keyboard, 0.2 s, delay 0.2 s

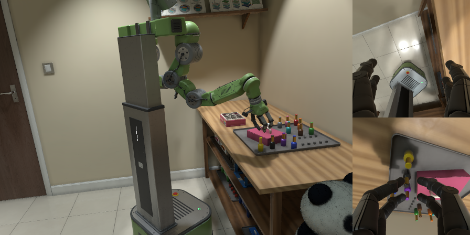R 411 456 1300, 32 94 14, -38 0 92, 22, tips 18 -19 146, 18 19 147, -18 19 146, -18 -19 146. L 34 435 2116, 0 100 0, 97 0 -23, 126, tips 18 74 147, 18 -74 147, -18 -74 147, -18 74 147. Base. Camera 581, -2 27 96, 100 8 0

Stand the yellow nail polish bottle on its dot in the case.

-
